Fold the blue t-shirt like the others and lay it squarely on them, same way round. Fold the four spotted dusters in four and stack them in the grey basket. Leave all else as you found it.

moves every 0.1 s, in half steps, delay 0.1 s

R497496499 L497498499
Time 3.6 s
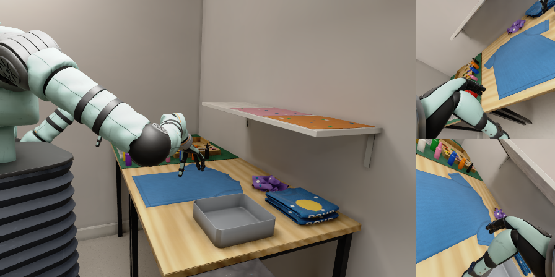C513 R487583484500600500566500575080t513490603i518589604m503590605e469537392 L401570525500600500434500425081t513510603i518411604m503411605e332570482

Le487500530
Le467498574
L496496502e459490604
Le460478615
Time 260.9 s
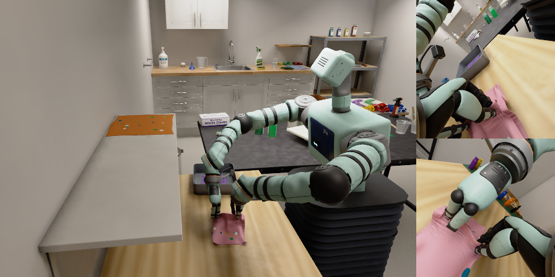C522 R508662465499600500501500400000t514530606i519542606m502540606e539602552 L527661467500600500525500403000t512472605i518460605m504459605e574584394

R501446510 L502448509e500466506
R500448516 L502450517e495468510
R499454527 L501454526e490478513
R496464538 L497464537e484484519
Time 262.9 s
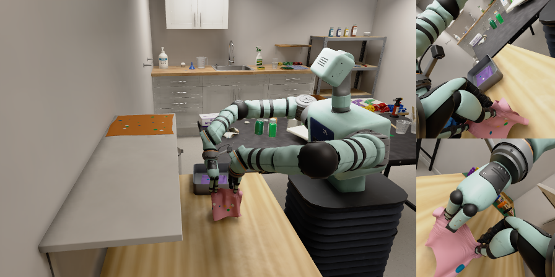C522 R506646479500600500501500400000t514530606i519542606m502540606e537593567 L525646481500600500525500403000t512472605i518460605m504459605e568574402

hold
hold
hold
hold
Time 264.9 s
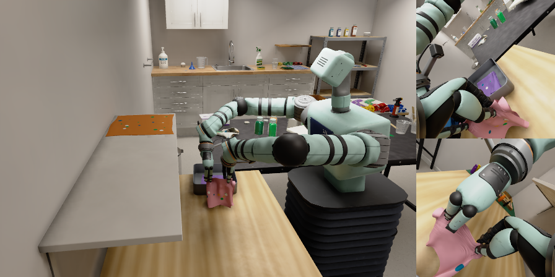C522 R501648505499600500498500400000t514530606i519542606m502540606e541594589 L520648506501600499522499402000t512472605i518460605m504459605e555577425

R493504559500504500500 L496502556501502502500
R494506558 L497504555501504502500
R494504558502502499500 L497506555
R494506558502502499500 L497508555500502500500
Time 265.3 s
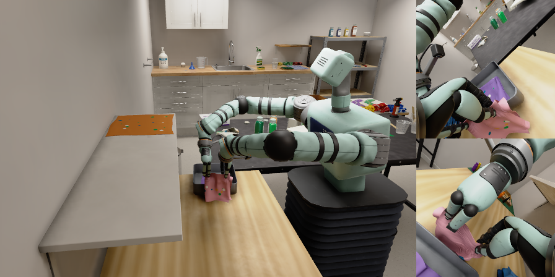C522 R499650519500600500496500400000t514530606i519542606m502540606e544595597 L518650520500600500520500402000t512472605i518460605m504459605e552580436

R496510559500502500500 L497510555497502500500
R496512556496502501500 L497512555497502500500
R497516555494502500500 L499516554496502501500e497520564
R498522552494502500500 L500520552496500501500e498520568
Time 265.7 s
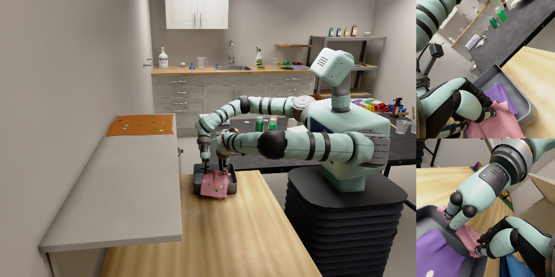C522 R498653532500600497494497400000t514530606i519542606m502540606e549597605 L517654532501600497518497402000t512472605i518460605m504459605e551584449

R498522547496500501500 L501520547494500500500
R499520538496500501500 L503520537
R499512527e509508511 L502514524497500500500
R502506514498500501500e504502505 L503508513
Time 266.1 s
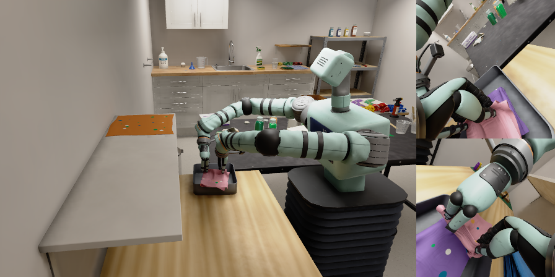C522 R497658540500600494493494400000t514530605i519542606m502540606e553600610 L517658540502600494518493402000t512472605i518460605m504459605e551588459

R502502506 L504502505498500501500
L504498502
R502496499
hold
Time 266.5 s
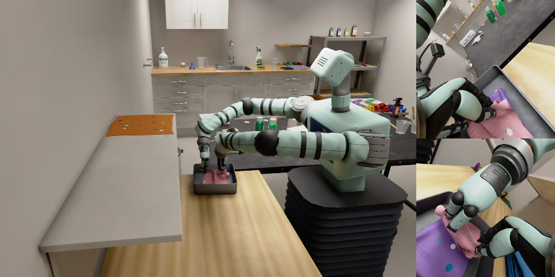C522 R497659541499600493493493400000t514530605i519542606m502540606e553600610 L517659541501600492518492402000t512472605i518460605m504459605e551589461

hold
R501498502 L504500502
R501502504 L504502505
R500506513 L505506512
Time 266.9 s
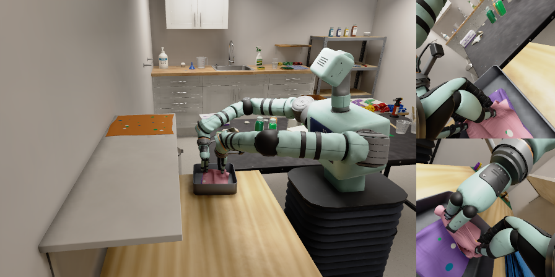C522 R497659542499600493493493400000t514530605i519542606m502540606e553601611 L516659542501600492518492402000t512472605i518460605m504459605e552589462

R501510520 L503512519
R501516523 L504518523
R500520524 L504520526
R500522524 L502522524503500500500
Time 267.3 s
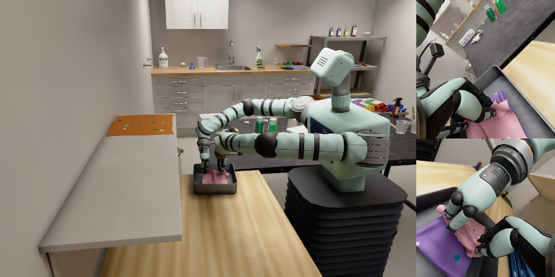C522 R497663547499600493494493400000t514530605i519542606m502540606e555603612 L516664547502600492517492402000t512472605i518460605m504459605e553594467

R501524523 L504524523
R503522519503500500500 L506522519
R503518516 L505518515501500502500
R501512510503500500500 L505514509
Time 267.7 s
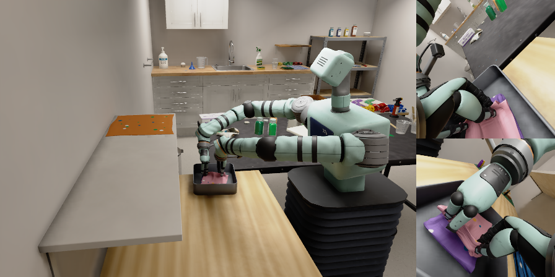C522 R497669552500600494493494400000t514530605i519542606m502540606e556606613 L516669551502600493517493402000t512472605i518460605m504459605e555600473

R501506504 L505508506501500502500
R501502502
hold
hold
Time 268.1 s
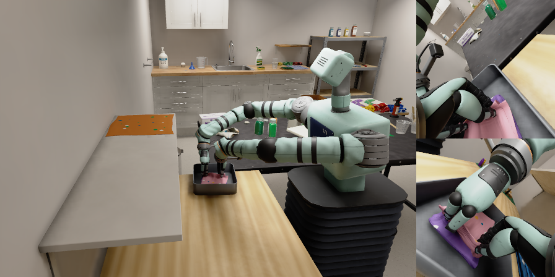C522 R497670552500600495493495400000t514530605i519542606m502540606e556606613 L516670552501600494517494402000t512472605i518460605m504459605e556601474

hold
R502496499t501523491i497487494m502494496 Lt503478491i498512494m499504497
Rt500511495i498498498m501503498 L504496499t502489496i500501499m499496500
Rt499497499i499509500m500512500 Lt501501499i500487502m499488501
R503496500t499492499i499514500m499511499 Lt501506500i500485502m500487501
Rt499489500i499514500m500513500 Lt501509500i499483500m500488500
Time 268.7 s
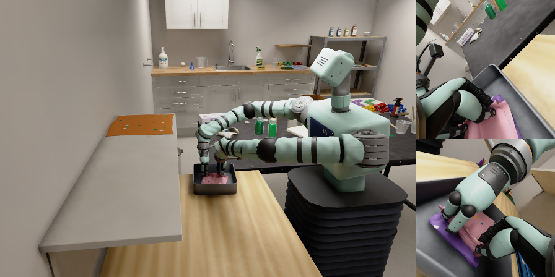C522 R497670553500600495493495400004t514531604i518547605m503547605e556606613 L516671553501600494517494402005t513470604i518454606m503451605e556601474

Rt499493500i499508500m500507500 Li499492499m500495500
Ri499502500 Lt500503500i499498499
hold
hold
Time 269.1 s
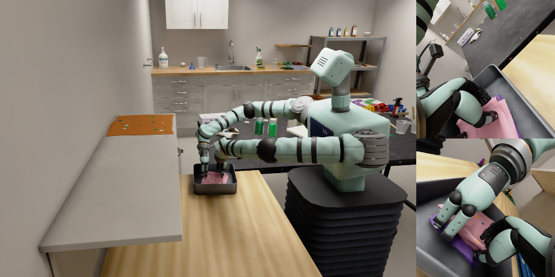C522 R497670553500600495493495400022t512522604i518557605m503556605e556606613 L516670553501600494517494402022t513478604i517444605m503444605e556601474

L503496500
R503496500
R501494502 L503496500
hold
R503496500 L504496499
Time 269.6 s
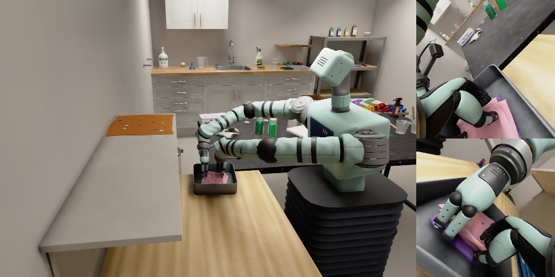C522 R497670553500600495493495400022t512522604i518556605m503556605e556606613 L516670553501600494517494402022t513478604i517444605m503444605e556602475

R503494500 L504492499
R503488500 L503488500
R504480502 L504480502503500500500
R503468503503500500500 L504468502
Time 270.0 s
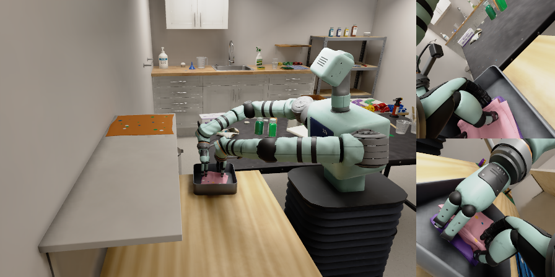C522 R497668554499600495493495400022t512522604i518556605m503556605e557605614 L516668554501600495517495402022t513478604i517444605m503444605e556600474

R503458500 L503458500503500500500
R502452499503500500500 L503452497e495468494
R503450495503500500500 L505448496504500502500
R504448489504500499500e490468495 L504448489504498502500
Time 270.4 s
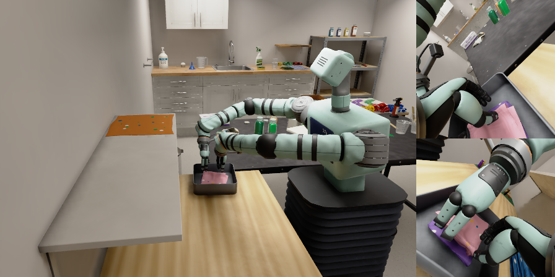C522 R497659554499600497493497400022t512522604i518556605m503556605e557600615 L516659554500600497518497402022t513478604i517444605m503444605e554593472

R504450483504498499500 L504450483506498500500
R503452479503498500500 L503452479
R502454475503498500500 L503454476503498500500
R503454473 L505456475
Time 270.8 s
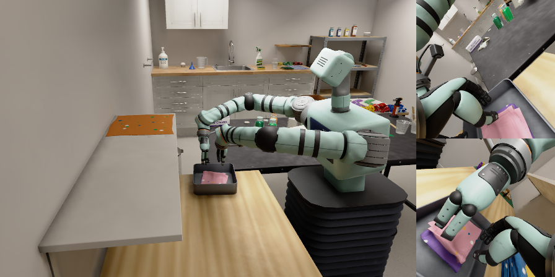C522 R497650551500600500494500400022t512522604i518556605m503556605e555593614 L516650551500600499519499402022t513478604i517444605m503444605e552585465

R505458472500498500500 L505458475
R505466472 L505466475
R503474476500498500500 L505474478500498500500
R503482485 L504482483
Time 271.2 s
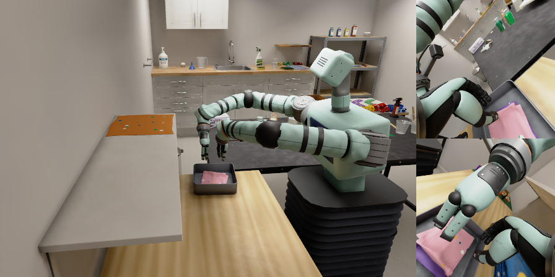C522 R497642545500600500496500400022t512522604i518556605m503556605e553591612 L517642546500600500520500402022t513478604i517444605m503444605e552579459

R503490492 L504490489
hold
hold
R502496499 L502496499
